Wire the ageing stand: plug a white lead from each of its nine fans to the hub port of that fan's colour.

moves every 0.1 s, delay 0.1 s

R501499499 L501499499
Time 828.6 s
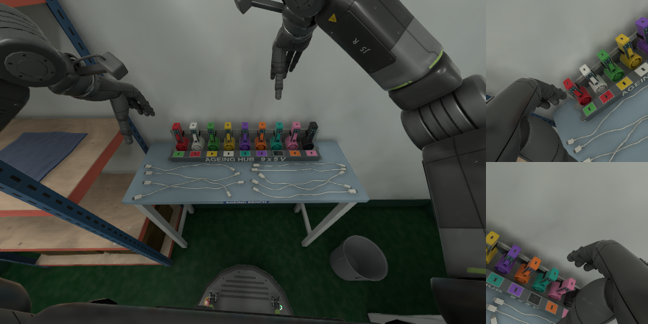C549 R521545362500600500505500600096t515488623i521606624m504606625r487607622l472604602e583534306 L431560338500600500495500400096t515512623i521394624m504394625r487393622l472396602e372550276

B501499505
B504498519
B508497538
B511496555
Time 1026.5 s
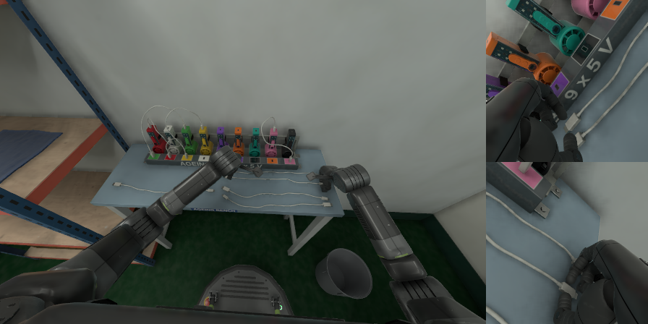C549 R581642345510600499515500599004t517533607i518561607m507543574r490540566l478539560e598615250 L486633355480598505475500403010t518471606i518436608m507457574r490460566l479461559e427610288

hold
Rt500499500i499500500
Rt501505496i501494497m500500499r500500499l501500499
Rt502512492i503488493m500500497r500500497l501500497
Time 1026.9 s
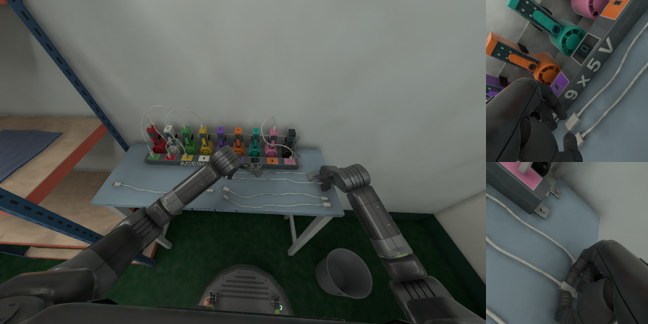C549 R581642345510600499515500599001t517535607i518559608m507543574r490540566l478539560e599614250 L486633355480598505475500403010t518471606i518436608m507457574r490460566l479461559e427610288

R499500498t502517489i503484490
R499495498t502516490m500500497r500500497
R501488499t502517490i501484490m500500497r500500497l501500497
R505481500m500500497
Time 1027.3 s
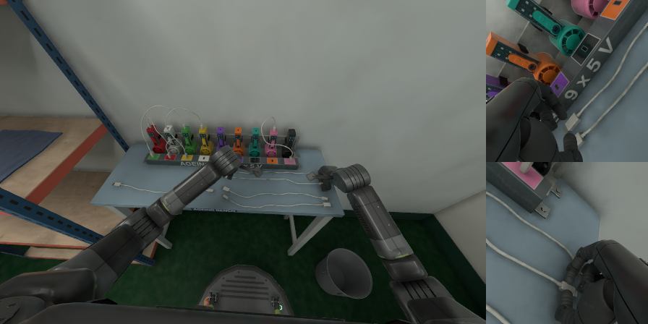C549 R581641344510600498515500599000t517536606i520558607m507543571r490540563l479539557e599614250 L486633355480598505475500403010t518471606i518436608m507457574r490460566l479461559e427610288

R509478499m500500497r500500497
R516481497i504483489m500500497r500500497l500500498
R521485497
R516492498m500500497r500501497l500501498
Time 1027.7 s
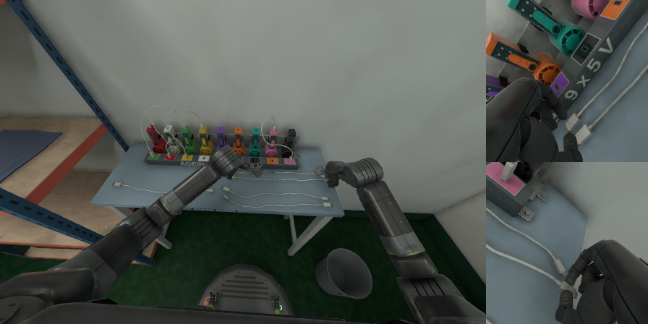C549 R586634344510599498514500599000t517536606i518558608m507543567r490540559l479539554e602612251 L486633355480598505475500403010t518471606i518436608m507457574r490460566l479461559e427610288

hold
hold
Rm500501498r499501499l500501499
hold
L502502498500496498500
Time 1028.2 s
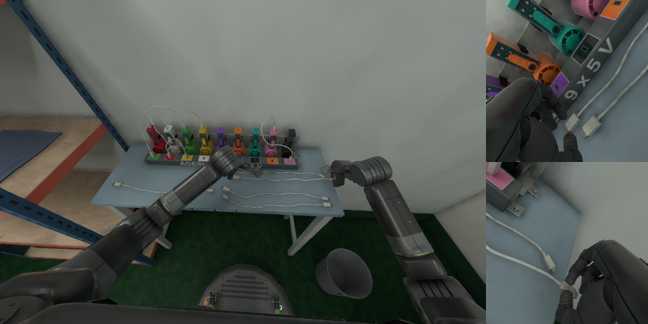C549 R589633344510600498514500599000t517536606i518558608m507544564r490541557l479540552e604611250 L486633355480598505475500403010t518471606i518436608m507457574r490460566l479461559e427610288

Rm500501499r500501499l500501499 L505508497499490495500
L507513496499486493500
L507516496499487493500
L505516497500491495500
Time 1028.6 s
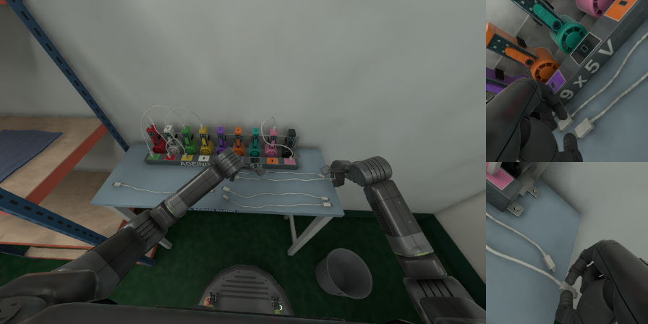C549 R589633344510599498514500599001t517536606i518558608m507545563r490542556l478542551e604611250 L488636354485599502486500401010t518471606i518436608m507457574r490460566l479461559e430612286

L502515498
L499510499
L498506500
hold
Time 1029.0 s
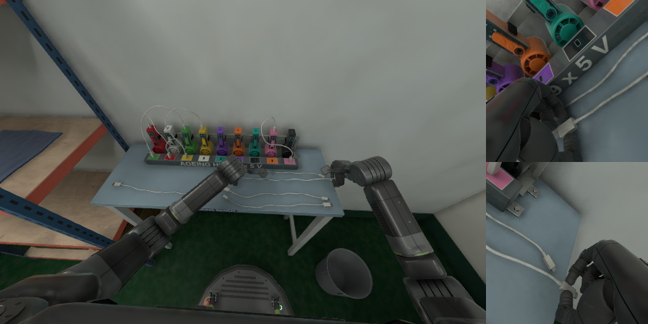C549 R589633344510600498514500599001t517536606i518558608m507545563r490542556l478542551e604611250 L490642353490599501494500400010t518471606i518436608m507457574r490460566l479461559e432615283

Li500499500
hold
Lt500496500i501504500
Lt500495500i500504501
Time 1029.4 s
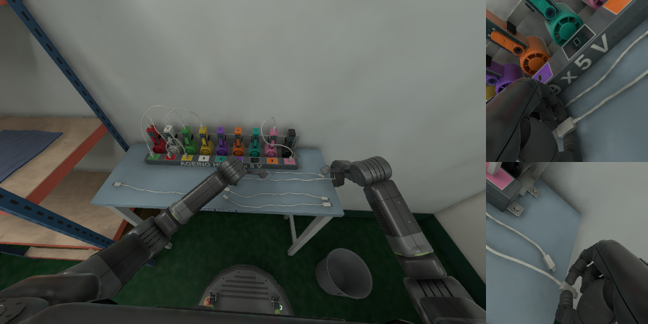C549 R589633344510600498514500599001t517536606i518558608m507545563r490542556l478542551e604611250 L490642353490599502494501400010t518471606i518436607m507457574r490460566l479461559e432615283

hold
L499501499t500497500i500504501
Lt500499498i500503498
Lt501491495i502510495m500500497r500500498l500499498
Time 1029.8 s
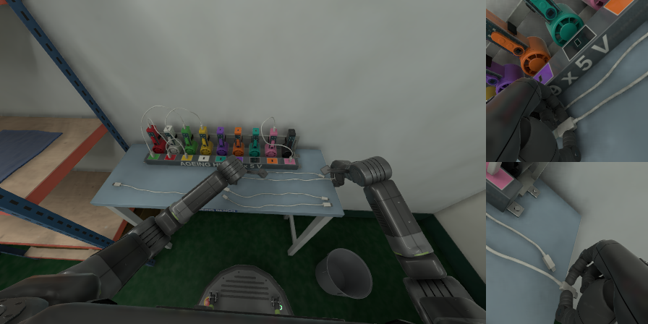C549 R589633344510600498514500599001t517536606i518558608m507545563r490542556l478542551e604611250 L490642354490599501494501400004t518467607i518440608m507457574r490460566l479461559e432615283

Lt502484491i504516491r500500497l500500497
Lt502482490i504517490m500500497l501500497
R499498499 L499499498m500500497r500500497l501499498
R498497499 L499495498m500500497r500500497l501499498
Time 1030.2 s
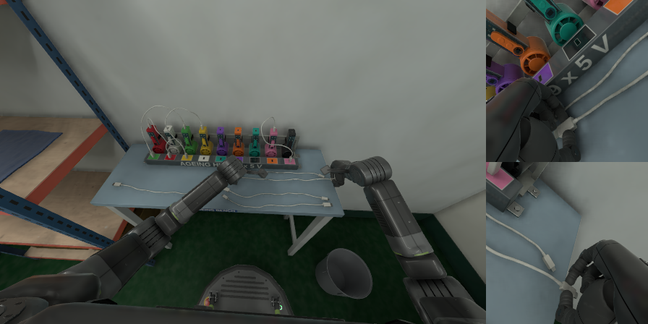C549 R589633344510600498514500599001t517536606i518558608m507545563r490542556l478542551e604611250 L490642353490599501494501400003t518466606i518440607m507457571r490460563l479461556e432615283

R493496497500497499500 L497489497500501500500i504518490m500500497l500500498
R485497494500494499500 L495483497500503500500t501484491i503516491m500500497r500500497l500500498
R478498491500491498500 L491482494500506501500t501488494i503512494m500500497l500500498
R474499490500489498500 L488483491500509501500t501492496i502509496m500500497r500499497l500499498
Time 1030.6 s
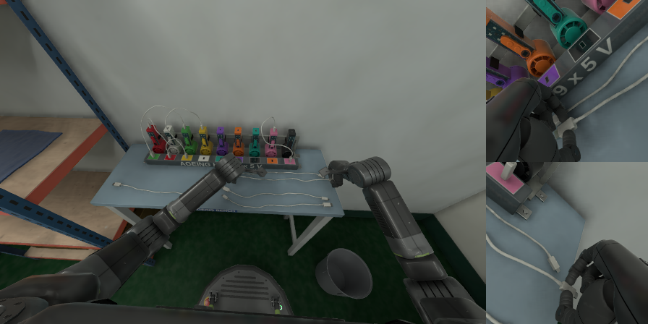C549 R586632342511599499509500600001t517536606i518558608m507545563r490542556l478542551e604611250 L489637352489599501491501400003t518466606i519441608m507456567r490460560l479460554e431614283

R472499489501488498500 L482486487500511502500m500500497r500499497l500499498
R471500489501487498500 L477490484500513502500t501492496i499508495
R470500489500487498500 L472494480501515502500m500499498r499499498l500499499
R469500489500487498500 L468496478501516502500
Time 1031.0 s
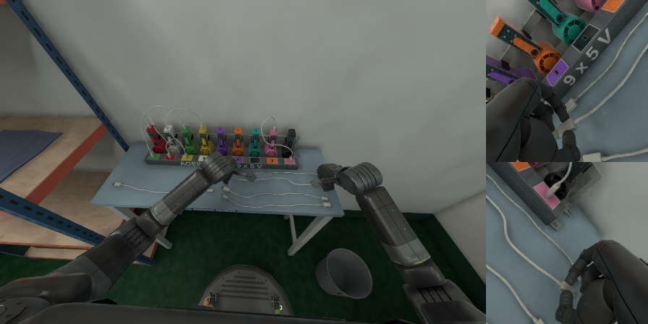C549 R575632338514599502492499600001t517536606i518558608m507545563r490542556l478542551e603611248 L481633347487599504475500403004t518467607i519441608m507456564r491459557l479459552e422613282

R475500491500489499500 L473498481500513501500
R487500494 L485499490500507501500t501491495i502509495r500498499
hold
hold
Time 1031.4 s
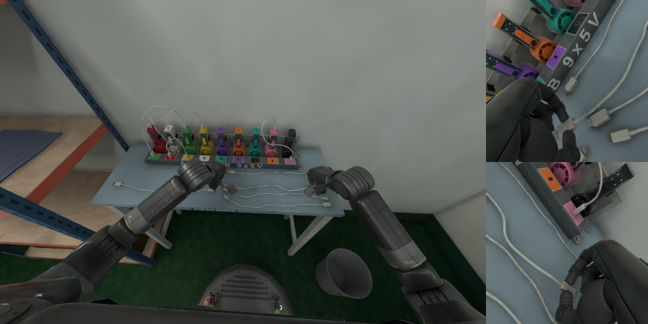C549 R567632336515599504480499598001t517536606i518558608m507545563r490542556l478542551e603612248 L473632341486599507461501408004t518467606i519441608m507455563r490458556l478458551e409611276

L501499500499500500500t500492496i500508495
hold
R499499500t504516490r500501500
hold
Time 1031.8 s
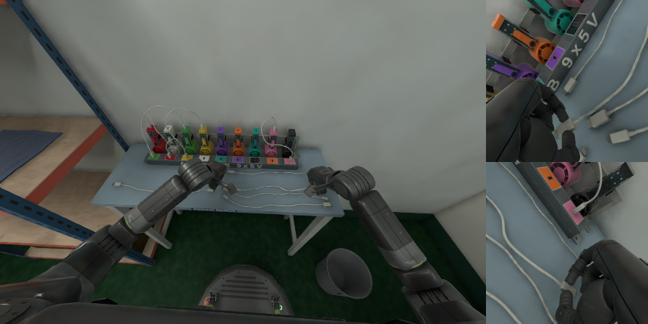C549 R567632335515599503480500598001t517536606i518558608m507545563r490542556l478542551e603612247 L473632341486599506461500408004t517467606i518440608m507455563r490457556l478458551e408611276

R499501500500499499500 L499502500501501500500
R499511500501494495500 L498512499503505504500
R499521500502490491500 L497523498504510508500
R500523500502490490500 L498524498504511509500
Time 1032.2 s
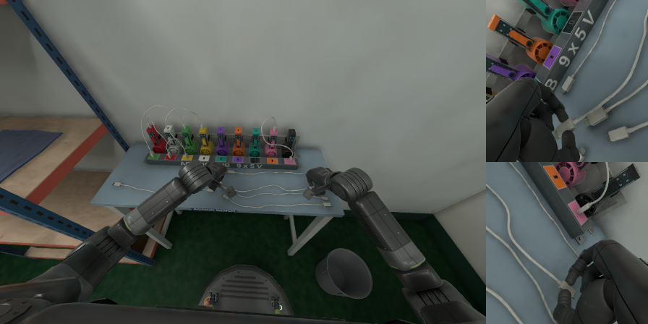C549 R567635336519598505475500597001t519536606i518558608m507545563r490543556l478542551e603612247 L473635341483598509457501410004t517467606i518440608m507455563r490457556l478458551e408611275

R500518500502492491500t501513493i503487492 L498519499504508508500t501494497i502507497
R499510500504495489500t500505498i501495498 L500510500506504510500t500498499i500502499
R499505500506498485500t500499500i500501500 L501505499508502514500t500501500i500499500
R498501500506499482500t500498500 L502502498510500516500t500502500
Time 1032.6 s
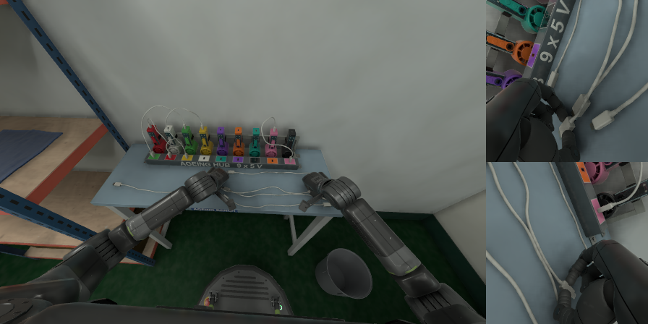C549 R568641336533594512466500594001t519536606i518558608m507545563r490543556l478542551e604612245 L472641342471594518448501414004t517467606i518440608m507455563r490457556l478458551e407612273

R498502500506500481500t500497501i500502500 L502502499510500517500t500503501i500498501
R499502500506500481500i500502500 L502502499510500517500t500502500
R499502499507500481500t501498501 L502502499510500517500i499497501
R500502499507500481500t501498501 L502502499510499517500t500501500
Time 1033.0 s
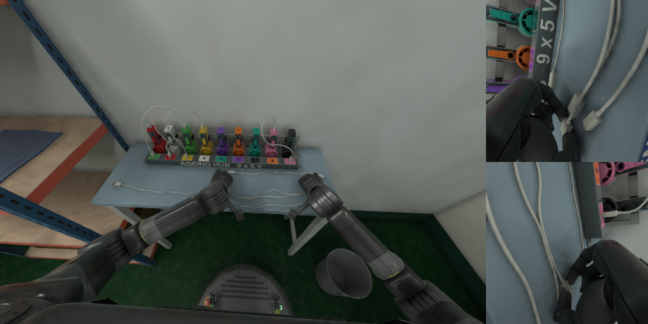C549 R568641337555581520465500594003t519534605i518560607m507545563r490543556l478542551e600615246 L472641342451581531448501415007t517469606i518440607m507455563r490457556l478458551e412613275

R500502500506500482500t501497501 L501502499509499517500i499497501
R500502500504500488500t501497502 L501501499506500511500i499497502
Rm500500501r500500501l500500501 L500501500i499497502
Rt500497503m500499505r500498503l500498504
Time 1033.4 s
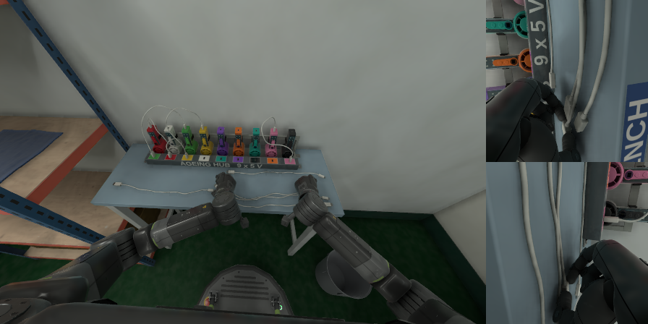C549 R568640337570567526465500594004t519534605i518561608m507545563r490543556l478542551e597617246 L472640341437567539448501415009t517470606i518438607m507455563r490457556l478458551e416615276

Rt499500502i500498500m499498512r500497510l501497509 Lt501498500i500501501m499501511r500503510l501503508
Rt499503501i500495500 Lt501495500i501504500
Lr500502509
Rt500499500i500499500 Li501505500
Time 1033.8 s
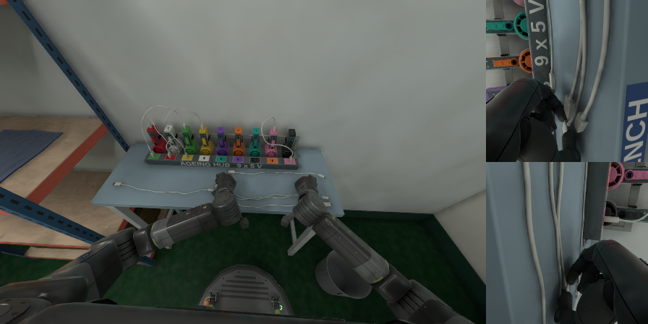C549 R568640337570566526465500594001t517535606i518559608m506543573r490540565l479539559e597617246 L472640342437567539448501415005t517468606i518439608m506457572r490460564l479461558e416615276

R501502500t501506497i501494497m500501499r500500499l500501499 Lt500498498i500503498
Rt502513493i502488493m500500497r500500497l500500497 Lt501491495i501510494m500500498r500499498l500499498
Rt503518490i504483490l501500497 Lt502485491i503515490m500500497r500500497l501500497
Rm500500497r500500497l501500497 Lt502484491i503517490
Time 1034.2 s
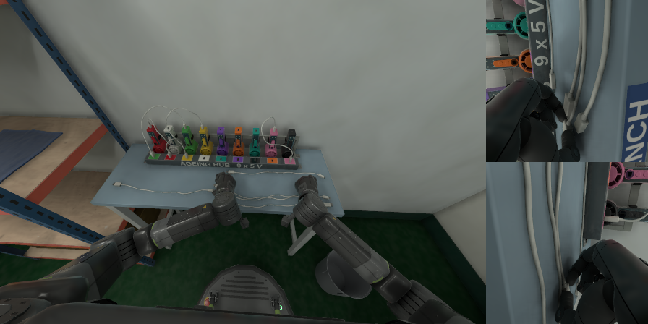C549 R568640337570566526465500594000t517535606i518558607m506543572r490540564l479539558e597617246 L472640342437567539448501415004t517466605i518440607m506457573r490459565l479461558e416615276

Rt503518490m500500497r500500497l501501497 Lt502483491i504517490m500500497r500500497l501500497
Rt503518489m500500497 Li503518490m500500497r500500497
R501501500499501501500i504483489m500500497r500500497l500500498 L500501500m501500497l500500498
R501495501498501505500m500500497r500500497l500500498 L498496501498499497500m500500497r500500497l500500498
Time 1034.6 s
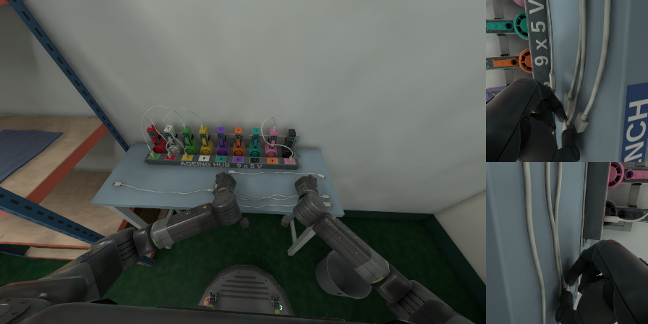C549 R568640337570566526465500594000t517535606i518558608m506543569r490540561l479540555e597617246 L472640342437567539448501415003t517466606i518440608m506457569r490460561l479461555e416615276

R499486502497501511500 L497490501495499493500
R495476505498501515500t503517490i503485490m500500497r500501497l500501498 L496482502495499489500t502485492i502516490m500500497r500499497l500499498e490494504
R489471507498502518500t502513493i502489493m500500497l500501498 L495477502496498487500t501489495i501512493m500500497r500499497l500499498e489493504
R485469509498503519500t502509496i502492496 L495474502497496485500t501493497i500508495
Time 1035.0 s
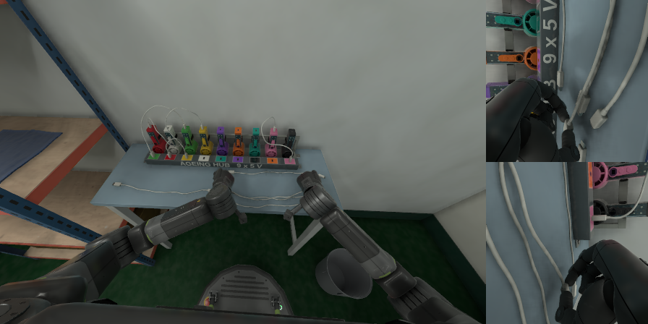C549 R567634337559577523466498594000t517535606i519557608m506543565r491540558l479540552e597616247 L471636342444575535449502414003t517466606i520440608m506456566r490459558l479460553e414613276

R482467510499504520500m500501498r499501499l500501499 L494472502498495484500m500499498r499499498l500499499
R478466511499504520500 L494472502498495483500l500499499
R474466512499504521500t501509495m500502499r499502499 L494472501498495483500r499498499
R469467513499503520500 L494473502498495484500
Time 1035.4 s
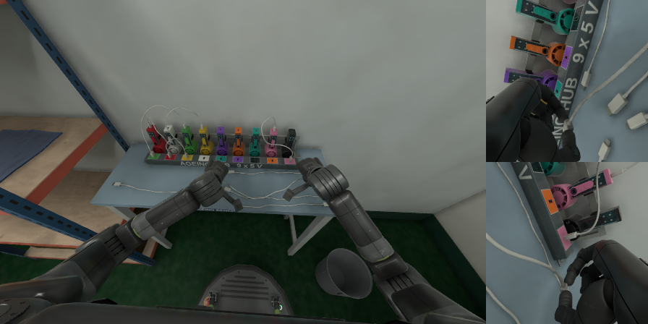C549 R558622341536591519473491596000t518536607i520557608m506544563r490541556l478541551e593616255 L470626342461587529456510411004t518466606i518440608m506456563r490458556l478459551e411612277

R465469513500503519500 L492476502498495484500
R460470513500503518500 L491478503498495484500
R456470513499503518500 L489479503498495484500
R453471514499503517500e470491532 L488481504498496484500
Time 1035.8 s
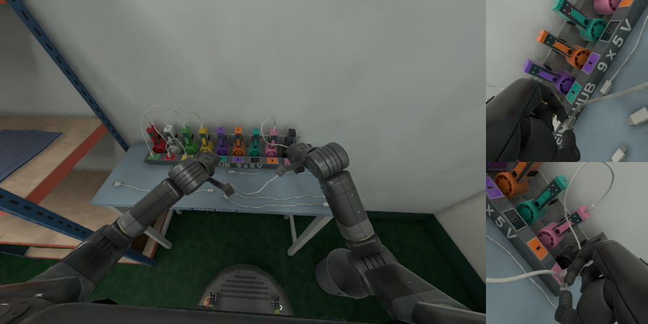C549 R542610347512598517480486597001t517536607i520557608m506545562r490542556l478541551e581617267 L468616343480595524465516408004t518466606i518440608m506455563r490457556l478459551e408611275

R453472516500503517500e484483533 L487484505498496484500
R454475519500503517500e495478532 L486486505498495483500
R456479522500503517500t501509495i500491495e499476531 L486486505498495483500t501492496i502509495l500499500
R458484526500503516500t502511494i501489494r500501500e499475529 L485486505498495483500
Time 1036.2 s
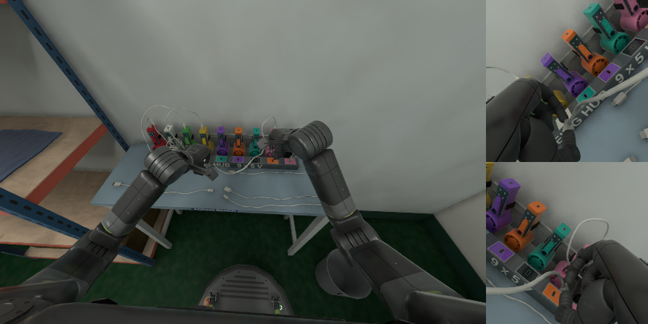C549 R523600354489598516488483598001t517536607i520557608m506545562r490542556l478541551e573611280 L463610345501598521475520405004t518466606i518440608m506455563r490457556l478459551e404610272

R459487530500503516500t502513492i502488492e499474527 L485487505498495484500e488498490
R461491536500502516500t502515491i502486492e498472525 L485487505498495484500e490498489
R463494539500502515500t502517489i502485490e496472524 L485487505498495484500
R467498541500503515500t503519488i504483489e491477520 L486487504498496483500
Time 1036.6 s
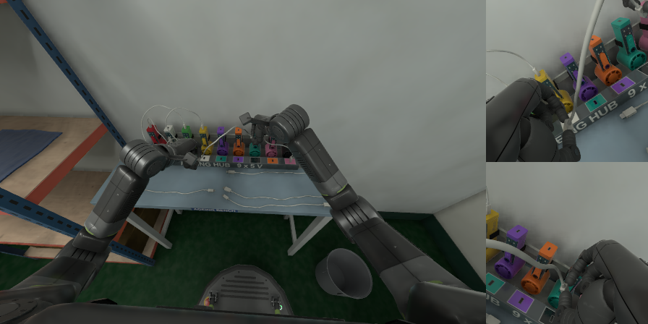C549 R505595367469594515495482598001t518535607i519557608m506545562r490543556l478541551e572600292 L458605347522596519487522403004t518466606i519440608m506455563r490457556l478458551e400610268

R472500539500503515500 L487488504498496485500
R479503537500502514500 L491492502499497490500
R485506534501502512500t503520488
R494510527501502509500
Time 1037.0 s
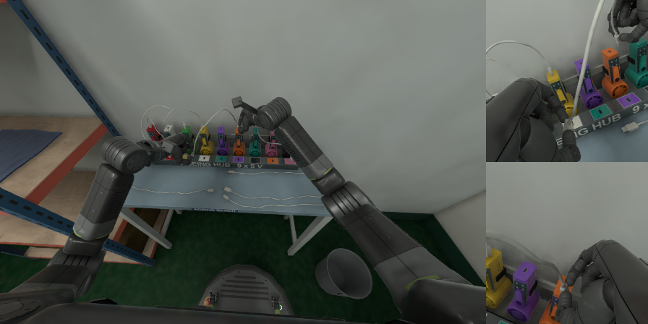C549 R494595383452587515502483599001t517535607i518557608m506545562r490543556l478541551e566593298 L454601349538591518496521402004t518466606i519440608m506455563r490457556l478458551e399610264

R500512518501501506500
R503508509501501503500
Rt502516490i503486491r500500499
Rt501511494i502490495m500500499l500501499 L501498499
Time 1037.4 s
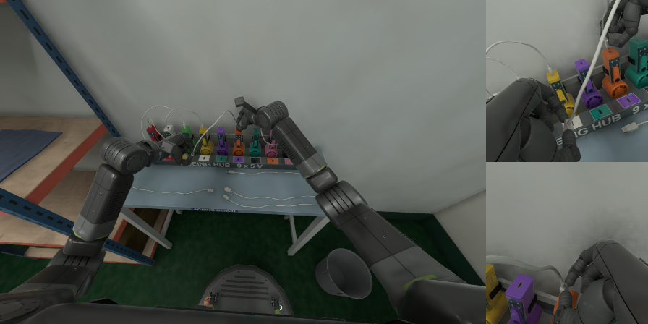C549 R492599389446583517505483598001t517535607i518557608m506545562r490543556l478541551e562593299 L454601348538591518496521402004t518466606i519440608m506455563r490457556l478458551e399611264

Rt501510494i502491495
hold
Rm500500501
hold
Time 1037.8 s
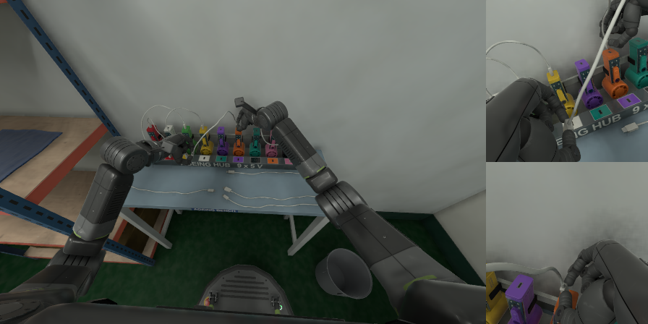C549 R492599389447583517505483598001t517535607i519557608m506545562r490543555l478542550e562593298 L454601348538591518495522402004t518466606i519440608m506455563r490457556l478458551e399611264

R503499499 L503499499
hold
hold
hold
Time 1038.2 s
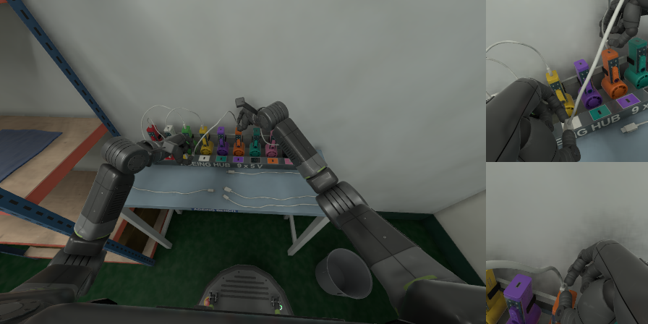C549 R493599389447583517505483598001t517535607i519557608m506545563r490543555l478542550e562593298 L454601348538591518495521402004t518466606i519440608m506455563r490457556l478458551e399611264

R502501499499497503500
R503503500498494505500
R504505500
R502503499
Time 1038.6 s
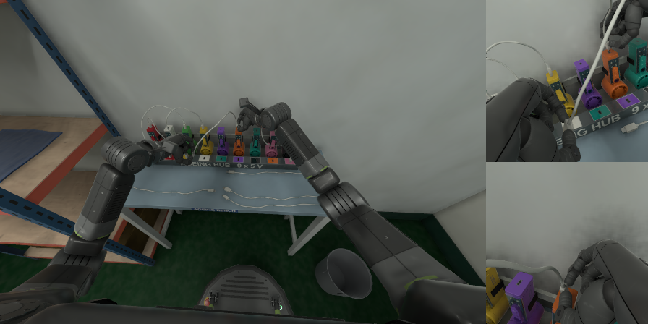C549 R493600389443581513501485599001t517535607i519557608m506545563r490543555l478542550e563594298 L454601349538591518495522402004t518466606i519440608m506455563r490457556l478458551e399611264

R500502497500499500500
R500500497
R500500496
R501501496498500500500 Lt500492497i502510494
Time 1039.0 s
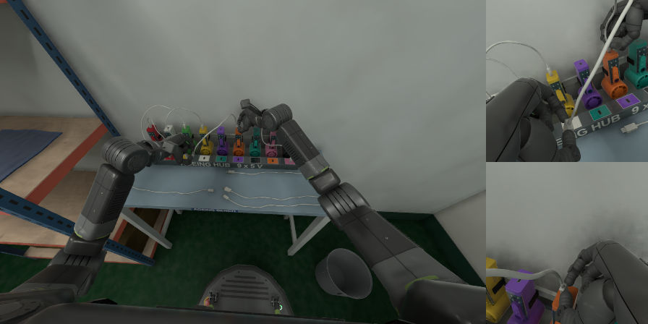C549 R493601389442581512499484599001t517535607i519557608m506545563r490543555l478542550e564594298 L454601349538591518495522402004t518466606i519440608m506455563r490457556l478458551e399611264

R502503499491500501500t502510494l500499501
R503505503485500501500t503512493i502489494
R503508504487500501500t503514492i502487493
R503509502492500500500t502516491i501486492 L501499499499500500500
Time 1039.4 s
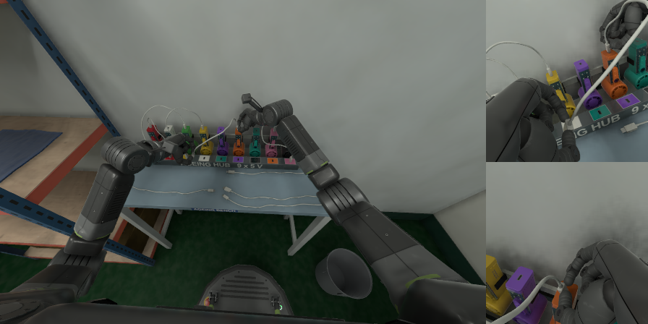C549 R493602389442581502499497600001t518535607i522557608m506545563r490543555l478542551e562591300 L454601349538591518495522402004t517466606i519441608m506455563r490457556l478458551e399611265

R503508501t502518489i500484490
Rt502519488i503483489
hold
Ri503484490
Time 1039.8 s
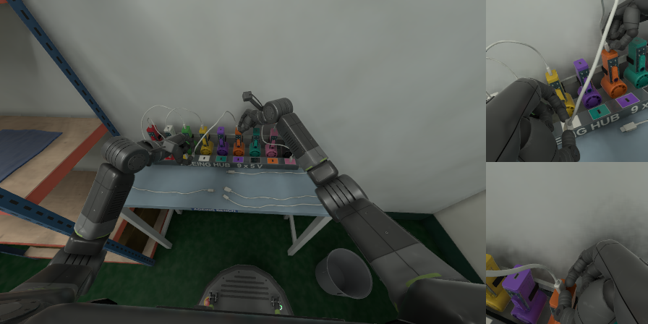C549 R494603390441581499499501600000t518535607i519556607m506545563r490543555l478542551e561589301 L454601348538591517495521402004t517466606i519441608m506455563r490457556l478458551e399611265

hold
R502503498
R504501499
R504502499
